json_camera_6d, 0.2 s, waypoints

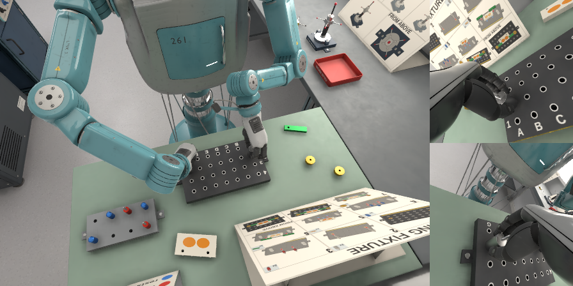R -83 74 732, 5 50 86, 30 -83 47, 21, tips 15 28 125, 24 64 126, 7 64 126. L 119 24 752, 4 51 86, -47 -75 46, 21, tips 15 -27 124, 24 -62 126, 6 -64 125. Base. Camera 719, -4 -50 -86
{"right": {"position": [-0.083, 0.074, 0.732], "rotation": [-0.953, -0.236, 0.188, 0.299, -0.831, 0.470], "gripper": 0.021, "thumb": [0.015, 0.028, 0.125], "index": [0.024, 0.064, 0.126], "middle": [0.007, 0.064, 0.126]}, "left": {"position": [0.119, 0.024, 0.752], "rotation": [-0.883, 0.423, -0.204, -0.468, -0.752, 0.464], "gripper": 0.021, "thumb": [0.015, -0.027, 0.124], "index": [0.024, -0.062, 0.126], "middle": [0.006, -0.064, 0.125]}, "base": [0.000, 0.000, 0.000]}

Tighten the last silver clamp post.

{"right": {"position": [-0.084, 0.075, 0.732], "rotation": [-0.756, -0.547, 0.359, 0.653, -0.668, 0.357], "gripper": 0.003, "thumb": [0.017, 0.049, 0.118], "index": [0.022, 0.055, 0.122], "middle": [0.006, 0.054, 0.121]}, "left": {"position": [0.119, 0.024, 0.751], "rotation": [-0.994, 0.111, -0.016, -0.104, -0.855, 0.508], "gripper": 0.004, "thumb": [0.017, -0.044, 0.119], "index": [0.023, -0.056, 0.122], "middle": [0.006, -0.056, 0.122]}, "base": [0.000, 0.000, 0.000]}
